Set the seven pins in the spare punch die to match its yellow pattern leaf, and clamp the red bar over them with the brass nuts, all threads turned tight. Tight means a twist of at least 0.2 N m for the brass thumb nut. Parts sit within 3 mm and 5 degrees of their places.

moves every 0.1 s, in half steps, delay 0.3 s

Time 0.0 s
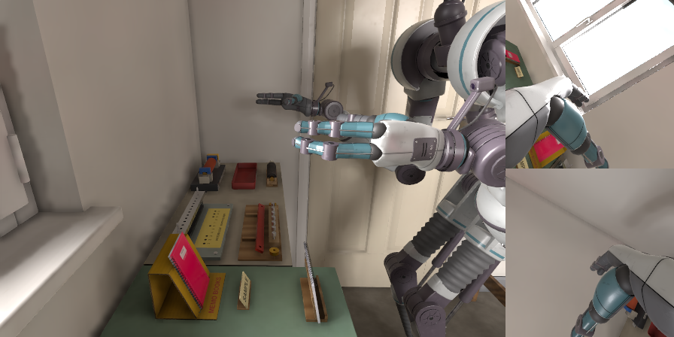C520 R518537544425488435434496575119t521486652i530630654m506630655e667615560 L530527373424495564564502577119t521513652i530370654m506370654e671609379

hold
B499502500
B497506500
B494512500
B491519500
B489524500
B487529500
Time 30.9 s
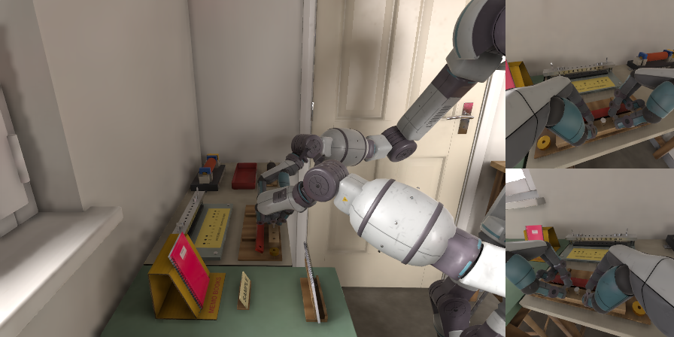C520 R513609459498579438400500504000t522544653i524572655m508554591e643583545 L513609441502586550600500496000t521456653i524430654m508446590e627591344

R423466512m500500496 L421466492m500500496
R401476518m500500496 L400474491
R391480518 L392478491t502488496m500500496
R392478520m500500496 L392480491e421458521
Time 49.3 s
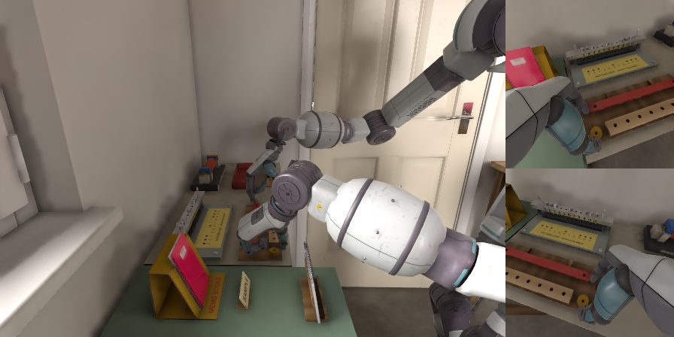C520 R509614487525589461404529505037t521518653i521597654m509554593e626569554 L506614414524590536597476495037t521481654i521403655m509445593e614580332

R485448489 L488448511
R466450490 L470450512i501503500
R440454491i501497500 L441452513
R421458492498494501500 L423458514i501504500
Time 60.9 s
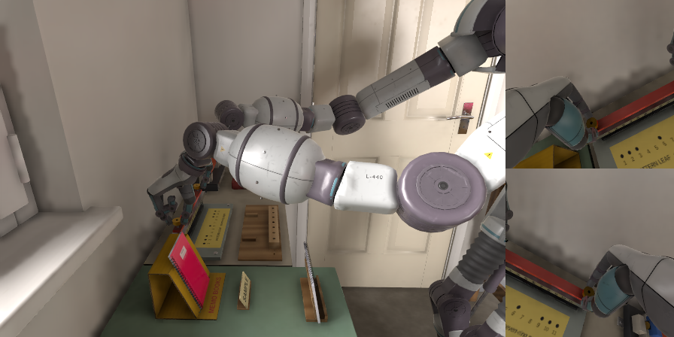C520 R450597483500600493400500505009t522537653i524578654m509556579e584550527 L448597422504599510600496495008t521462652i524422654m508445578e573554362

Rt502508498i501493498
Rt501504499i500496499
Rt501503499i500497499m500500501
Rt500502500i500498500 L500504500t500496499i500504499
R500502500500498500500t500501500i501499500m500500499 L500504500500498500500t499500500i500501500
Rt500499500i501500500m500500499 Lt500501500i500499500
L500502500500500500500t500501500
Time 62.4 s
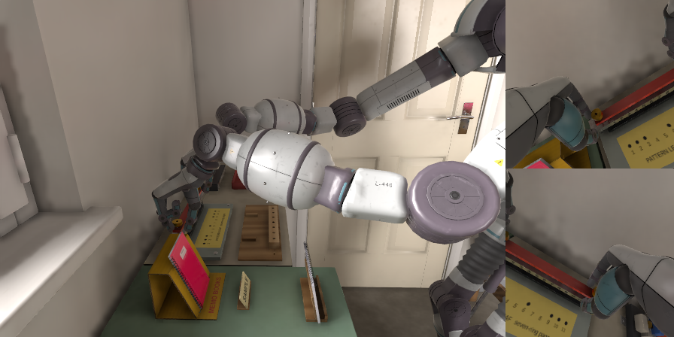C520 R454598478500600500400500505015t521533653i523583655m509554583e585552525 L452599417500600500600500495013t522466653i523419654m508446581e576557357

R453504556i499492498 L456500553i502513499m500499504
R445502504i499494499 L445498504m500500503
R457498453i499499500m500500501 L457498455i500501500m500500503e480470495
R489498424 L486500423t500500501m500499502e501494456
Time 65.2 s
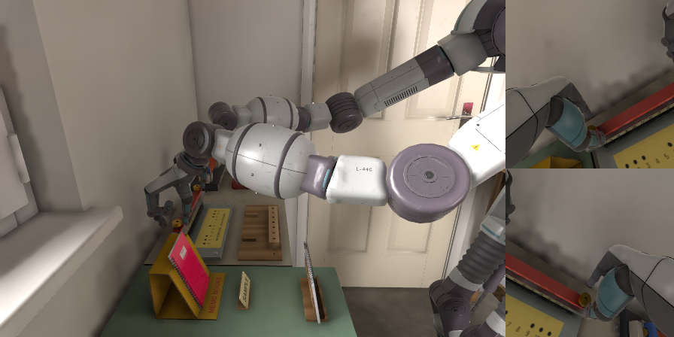C520 R448599480500600500400500505021t516527654i523583655m509554593e581549521 L446599419500600500600500495020t525472654i523417655m509446593e573553362

R513502567t499500500 L512502569
R477504570 L476502574t501501500
R453506549i499490498 L455502549i502513498
R444502500i500494499 L444498498
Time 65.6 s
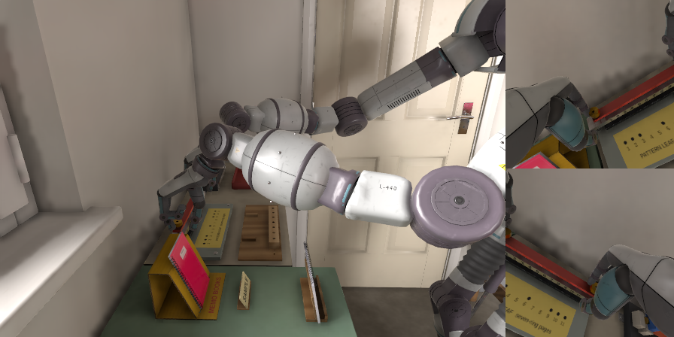C520 R454598482499600500400499503020t523533653i524593656m509554593e586552529 L453599421499600500600501497021t521467653i521405656m509446593e577557359

R457496453i500499500 L457496453i500501500
R489498424 L487500427
R524500432 L521504430
R549500452t512506500e528528520 L547502451t490493499e532530434
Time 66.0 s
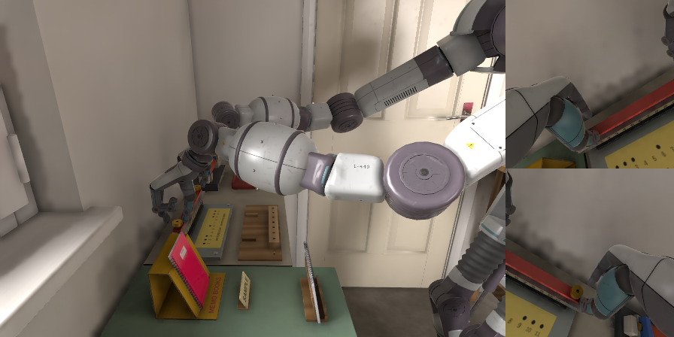C520 R445599487501600499400501505018t517531653i523583654m509554593e580547523 L443598426500600500600500495018t526470654i523417654m509446593e570551368

R551500499t508507500 L551500499t495494499
R543500545t501502500 L541502547t499498500
R513502567t499500500 L512502569
R476504573t498499500 L476500574t501501500
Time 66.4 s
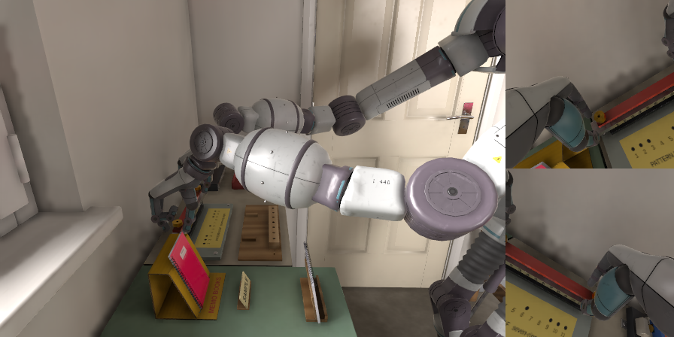C520 R453598477499600501400499505016t523532653i523583655m509554593e584551525 L451599416499600501600501496016t521468653i523416655m509446593e576556356

R452506552i499491498 L453500566i501505499
R443504504i499493499 L444502517i501508499
R458500457i500499500 L456500460i500502500
R489496424 L489498424i500499500
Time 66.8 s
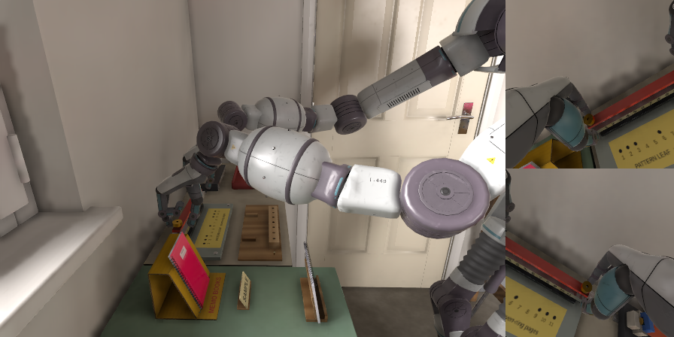C520 R450599489500600500400500505017t522532653i523584655m509554593e584549528 L448599428500600500600500496017t521468653i523415655m509446593e573554367

R525496429i500501500 L522500426i500499500
R551498450t512504501e528530520 L547502451t490495499
R553500497t509507500e536524544 L552500501t494494499
R541502547t502502500 L542504549t498498500e514518498
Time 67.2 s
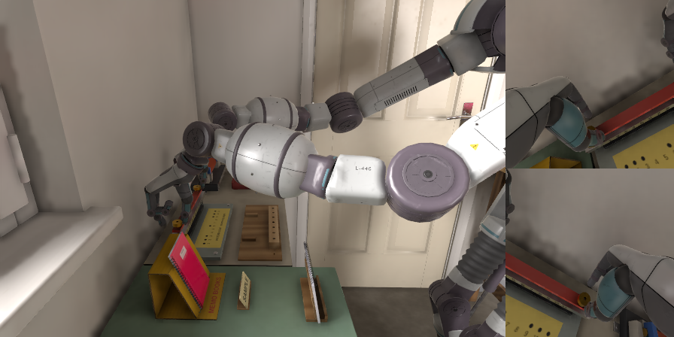C520 R448599481500600500400500505022t515527653i523583655m509554593e581549521 L446599419500600500600500495021t526472654i523416655m509446593e573553362

R512502569t499500500 L512502569
R477504570 L476500574t501501500
R454506547i499490499 L453500564i501506499
R443502503i500493499 L444500508i501509499
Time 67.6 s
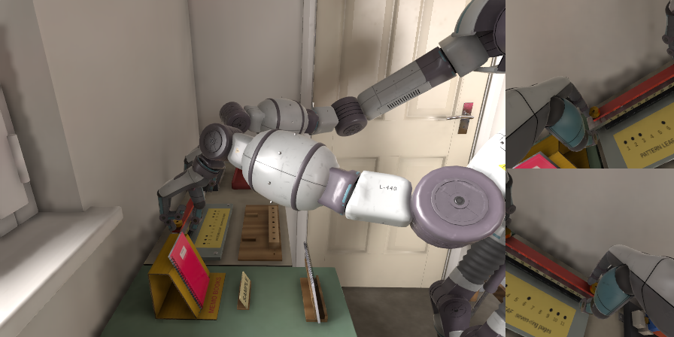C520 R454598482499600500400499503020t523533653i524592656m509554593e586552529 L453599418499600499600501498018t520467653i522411655m509446593e577557358

R457498455i500498500 L457498455i500502500
R488498423i500501500 L489500424
R525498429 L523502428t496498500i500499500
R551498451t512506500 L545502451t490493499i500499500
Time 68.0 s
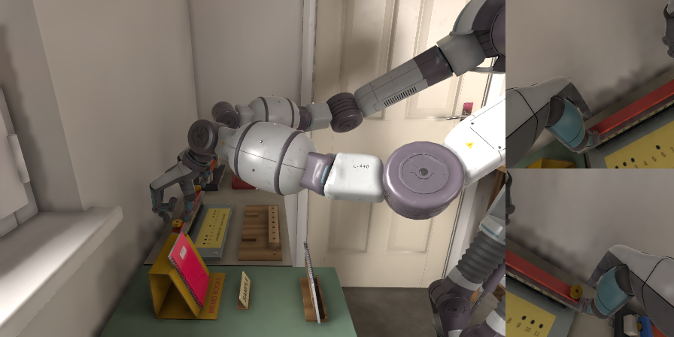C520 R445599488501600499400501505017t518531653i523582655m509554593e580547523 L443599426500600500600500495018t525470653i523418655m509446593e570551368

R553500498t508507499 L550500501t495494499
R541502547t502502500e536512557 L542504549t499498500e515518500
R511500567t499500500 L512502569
R477504570i499496499 L476500574t501501500
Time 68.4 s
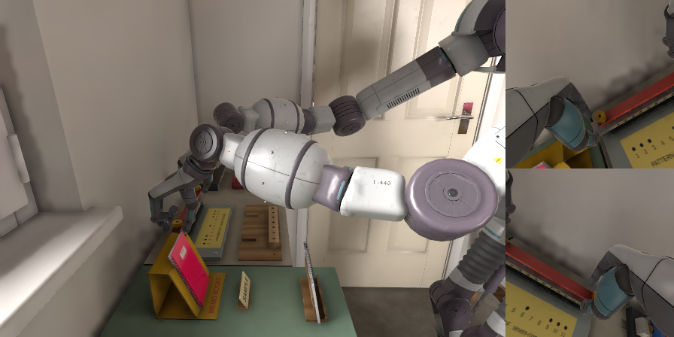C520 R453598477500600501400500505016t523532653i523584655m509554593e585552525 L451599416499600501600501496016t521468653i523417655m509446593e577557357

R454508547i499490499 L456502559i501508499
R444502500i499493499 L445500504i501508499
R457496453i500498500 L455498456i500502500
R488496423i500501500 L487500425
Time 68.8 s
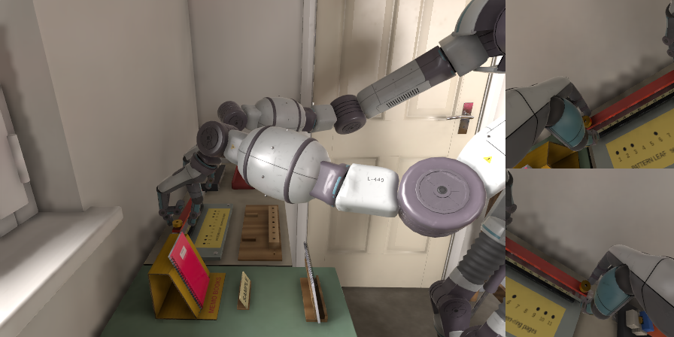C520 R450599490500600500400500505017t522532653i523585655m509554593e584549529 L448599428500600500600500496017t521468653i523415655m509446593e573554367

R516500436 L514504434i500499500
R527498468t513505500 L522502467t490493499
R520500505t510509499 L519500510t494493499
R511502528t502503500 L512504530t499498500
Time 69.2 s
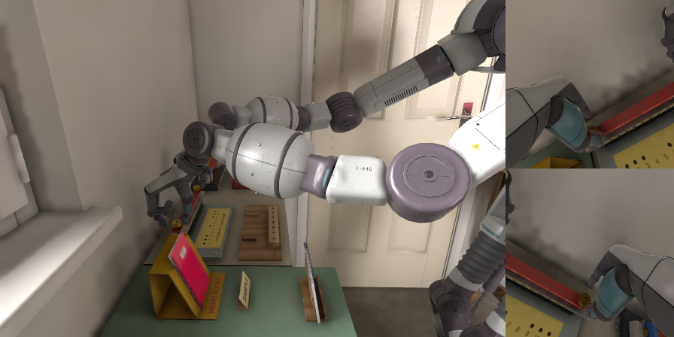C520 R447599481500600500400500505023t515526654i523584655m509554593e580548521 L445599419500600500600500495021t525473654i523417655m509446593e572553363

R507504527t499500500 L506504530
R504500514 Lt501501500
Rt498499500
hold
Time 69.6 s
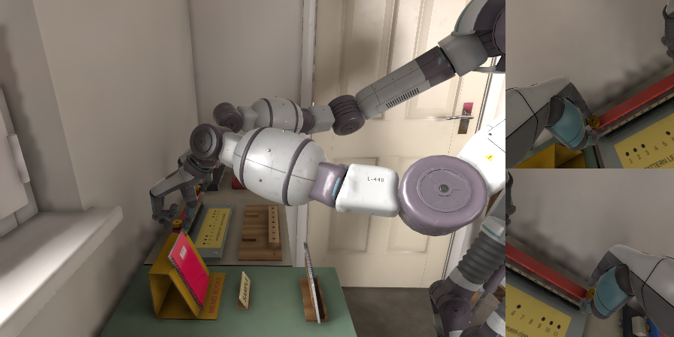C520 R450599483500600500400500505016t523533653i523584655m509554593e583550525 L448599422500600500600500495015t521467653i523417655m509446593e574555363

hold
L501500502
R499500502
R499500504
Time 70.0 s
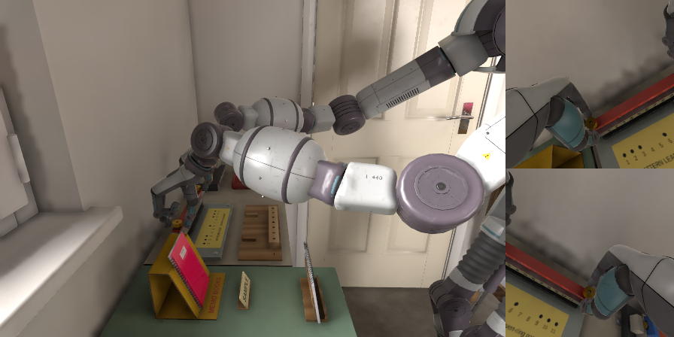C520 R450599483500600500400500505017t521532653i523584655m509554593e583550525 L448599421500600500600500495016t521468653i523417655m509446593e574555363

hold
hold
hold
hold
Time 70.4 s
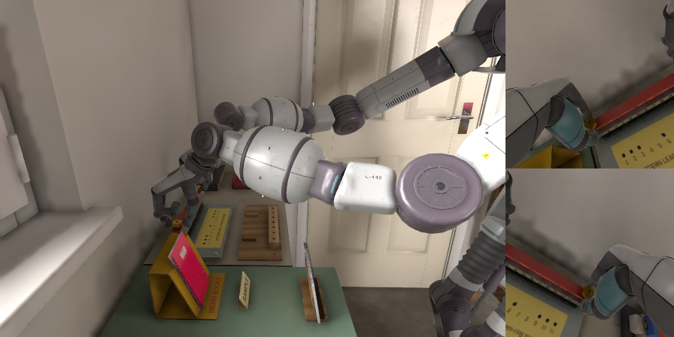C520 R450599484500600500400500505017t521532653i523584655m509554593e583550525 L448599422500600500600500495016t521468653i523417655m509446593e574555363

L502500485
R500500500500498500500 L505498470
L514498467e510504466
R499498498500500500500 L523498484
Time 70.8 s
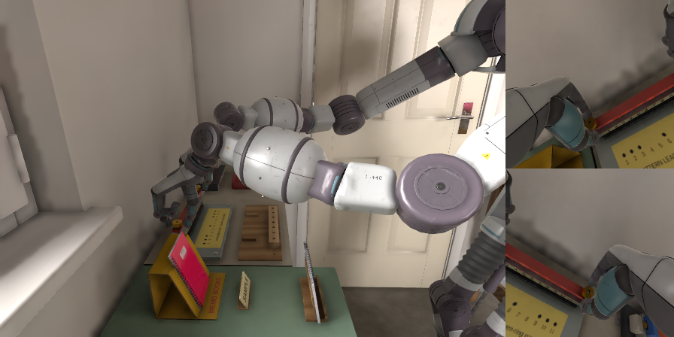C520 R450599484500600500400500505017t521532653i523584655m509554593e583550525 L448599421500600500600500495016t521468653i523417655m509446593e574555362

L526500522
L521502557
L493500570
L465502565i501512499
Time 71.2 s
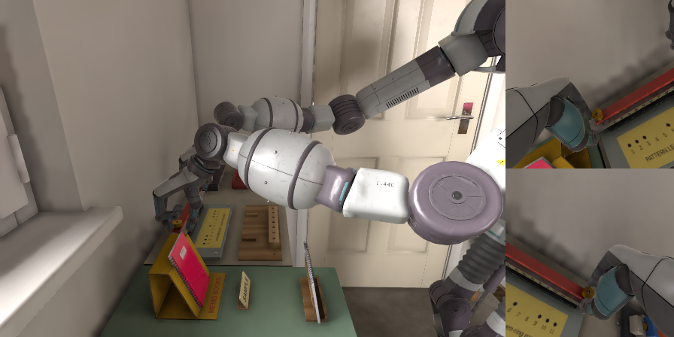C520 R450598483500600500400500504017t521532653i523584655m509554593e583550525 L452599418499600500600501495017t521468653i522414655m509446593e577557357

L448500522i501512498
L446496475i500503499
L472498439i500499500
L506500428
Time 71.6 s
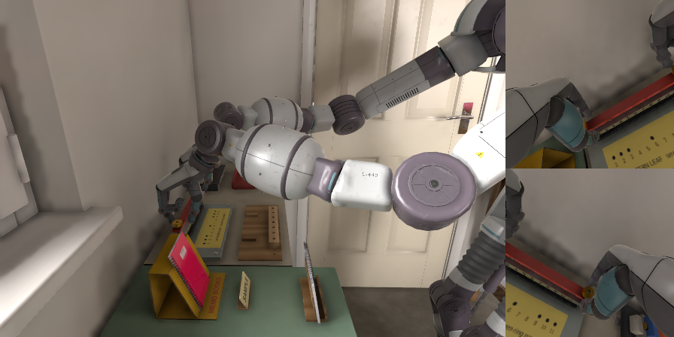C520 R450599484500600500400500504017t521532653i523584655m509554593e583550525 L447599429500600500600500495016t521468653i523417655m509446593e572553368

L536502439t491494499
L551500474t491490498e533530444
L548502527t498497500
L530502560
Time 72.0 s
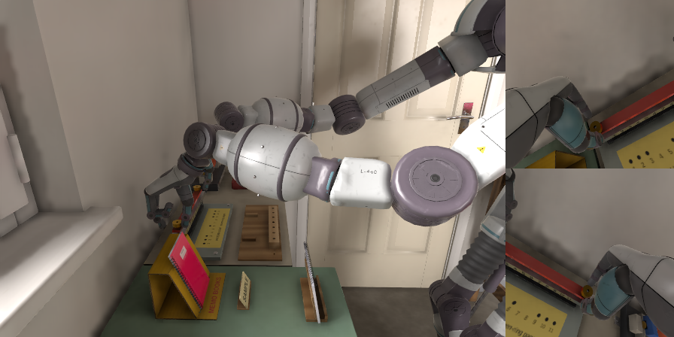C520 R450599484500600500400500504017t521532653i523584655m509554593e583550525 L447598417500600500600500496018t522470653i523416655m509446593e574554360

L493500570t502501500
L466502567i502511499
L447500520t501501500i502512499
L446498475i500503499
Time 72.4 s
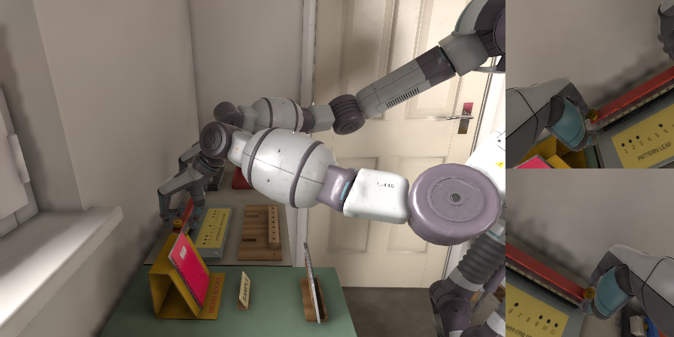C520 R450598483500600500400500504017t521532653i523584655m509554593e583550525 L452599424499600501600501496020t520467653i522407656m509446593e575556362

L472498441i499500500
L506500428i499498500
L536502439t491493499
L552500476t492490498i500499500e533532446
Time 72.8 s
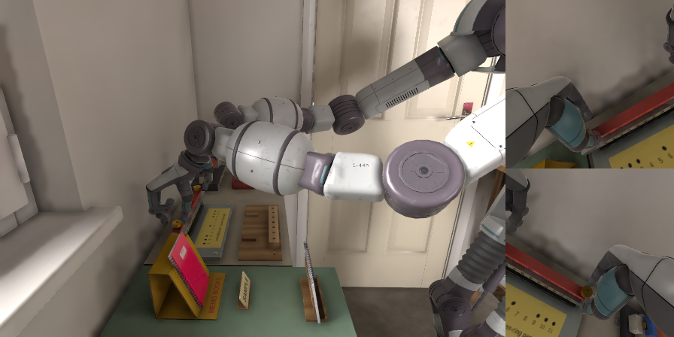C520 R450598484500600500400500504017t521532653i523584655m509554593e583550526 L443598424500600501600500495021t529474654i523418654m509446593e570551367

L549502529t498497499
L530502558t501500500
L495500569
L465502565i501511499
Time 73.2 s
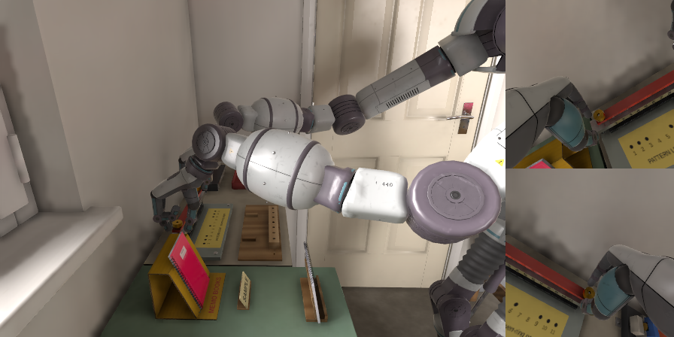C520 R450598483500600500400500504017t521532653i523584655m509554593e583550525 L452599418499600500600501496015t520467653i522415655m509446593e577557357

L448500522i502512498
R501500498 L446498475i500503500
R503498481 L472498441
R507498465e497500495 L506500428i499498500
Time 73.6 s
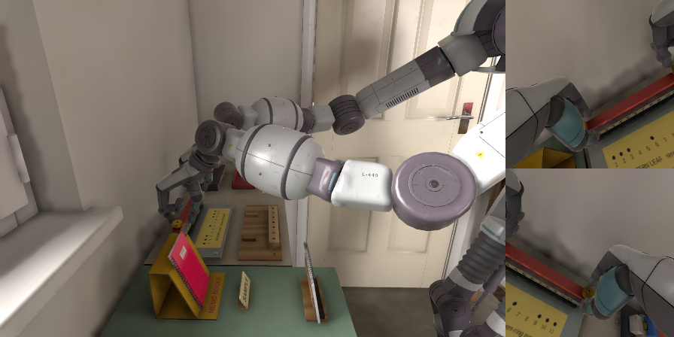C520 R450599484500600500400500504017t521532653i523584655m509554593e583550526 L447599428500600500600500495016t521468653i523417655m509446593e572553368

R514498467 L536502439t491493499i500499500
R522498482 L551500474t491490498e533530446
R526502520 L549502529t498497499
R520500559 L530500560
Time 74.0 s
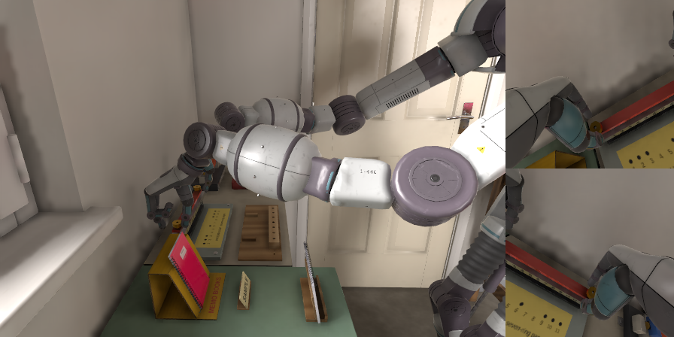C520 R452598479500600500400500504017t521532653i523584655m509554593e583550525 L447599416500600500600500496018t523470654i523416655m509446593e574554360

R492500570 L496500571t502501501
R464506567i499492499 L465502565i501510499
R448502524i499489498 L448500524t501501500i502512498
R446496475i500497499 L446496475i500503500
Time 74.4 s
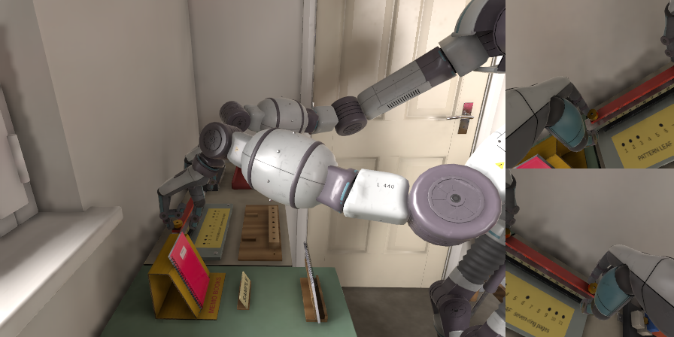C520 R454598485500600500400500503020t521532653i523592656m509554593e586551530 L452599423499600501600501496020t520467653i521407656m509446593e576557362

R473498435 L471498437
R506500426i500502500 L506502426i500499500
R539500442t509504501 L536502441t491494500i500499500
R553498474t512509500e534530535 L551500474t490490499e533532444
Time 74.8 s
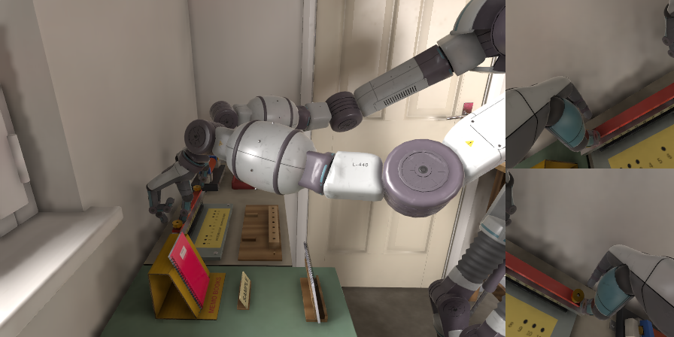C520 R445598486501600500400501504019t513529653i523582654m509554593e580546522 L443598425500600501600500495021t530473654i523417655m509446593e570551368

R548500525t504504500e537518554 L550502524t498497500
R531502562t500501500 L530500560
R493500570 L494498572t501501500
R463506565i499492500 L465500573i501506499
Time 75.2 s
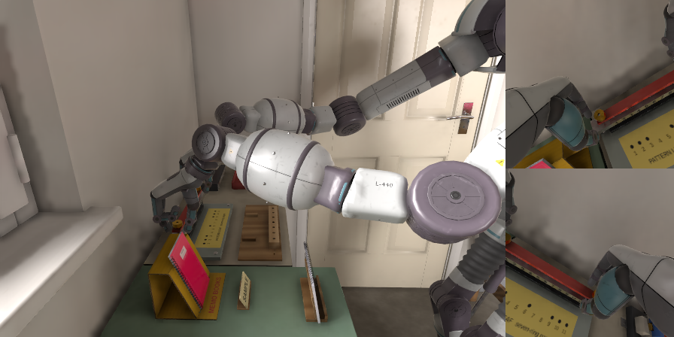C520 R454598479500600501400500504016t523533653i523584654m509554593e585552527 L452599417499600501600501496015t520467653i523416655m509446593e577557357

R449504526t499499500i499489499 L450500530i502511498
R446498475i499497500 L446498477i500503499
R473496435 L471500437
R505498424i500501500 L506502426
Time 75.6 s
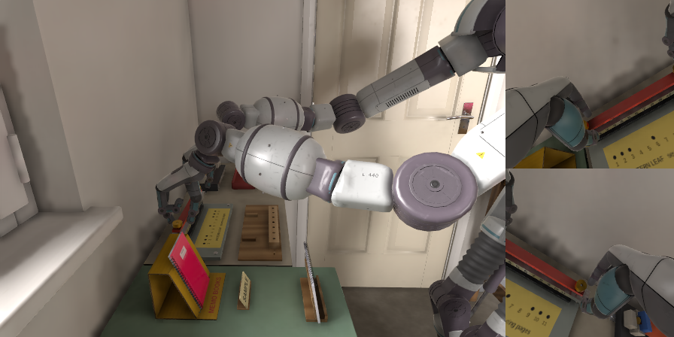C520 R449599491500600499400500504016t522533654i523583655m509554593e583548528 L447599429500600500600500495016t521467653i523416655m509446593e572553368

R539500442t509504500i500501500 L536502439t491495499i500499501
R555498473t511509499 L551498472t490491498e533532444
R548500525t504504499e537520554 L550502526t498497499e522524480
R531502562t500501500 L531502562
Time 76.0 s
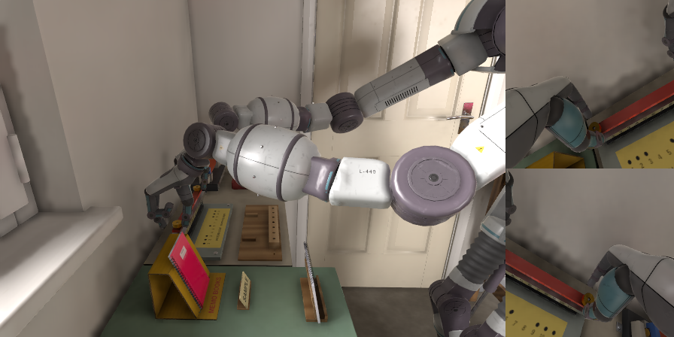C520 R449598478500600500400500504019t519529654i523583655m509554593e581549522 L447599417500600500600500496018t523470654i523417655m509446593e574554361

R493500570 L494500572t501501500
R463506565 L464500569i501507498
R448504524t499499500i499490498 L449500526i502511498
R446496475i500497499 L446498477i500503499
